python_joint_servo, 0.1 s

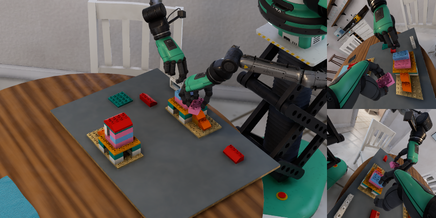R joints 89 53 -91 101 111 -57 -52, 470 -108 134, 1 0 -100, 0 100 0, 40, tips 15 19 125, 23 74 125, 6 74 125, -10 40 66, -21 39 59. L joints 76 46 -75 104 77 -56 -3, 511 62 139, 0 1 -100, -53 85 0, 27, tips 15 -26 124, 24 -68 125, 6 -68 125, -10 -43 56, -22 -42 51. Torso joints 237. Base. Camera 1376 1079 1162, -46 -64 -62, -81 58 1
right.servo_j([1.556, 0.925, -1.594, 1.765, 1.941, -0.988, -0.900])
right.gripper.move(0.040)
right.move_thumb(0.015, 0.019, 0.125)
right.move_index(0.023, 0.074, 0.125)
right.move_middle(0.006, 0.074, 0.125)
right.move_ring(-0.010, 0.040, 0.066)
right.move_little(-0.021, 0.039, 0.059)
left.servo_j([1.327, 0.804, -1.311, 1.814, 1.337, -0.975, -0.048])
left.gripper.move(0.027)
left.move_thumb(0.015, -0.026, 0.124)
left.move_index(0.024, -0.068, 0.125)
left.move_middle(0.006, -0.068, 0.125)
left.move_ring(-0.010, -0.043, 0.056)
left.move_little(-0.022, -0.042, 0.051)
torso.move(0.237)
base.move(0.000, 0.000, 0.000)

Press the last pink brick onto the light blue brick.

right.servo_j([1.537, 1.059, -1.562, 1.747, 2.020, -1.070, -1.053])
right.gripper.move(0.041)
right.move_thumb(0.015, 0.019, 0.124)
right.move_index(0.024, 0.075, 0.125)
right.move_middle(0.006, 0.075, 0.125)
right.move_little(-0.021, 0.039, 0.060)
left.servo_j([1.352, 0.653, -1.315, 1.756, 1.469, -1.026, -0.283])
left.gripper.move(0.012)
left.move_thumb(0.017, -0.043, 0.120)
left.move_index(0.023, -0.059, 0.123)
left.move_middle(0.006, -0.061, 0.123)
left.move_little(-0.021, -0.041, 0.051)
